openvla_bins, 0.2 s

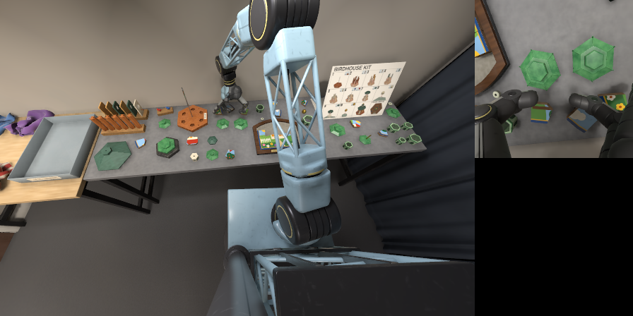R -14 -283 971, 14 61 78, -95 -14 29, 47, tips 0 -37 158, 30 125 157, 0 34 160, -30 120 161. Base. Head -2 63. Camera 804, 0 -45 -89

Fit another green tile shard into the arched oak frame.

122 130 128 128 137 154 72 128 129 127 128 127 128 128 128 129 128 128 129 128 128 128 128 128
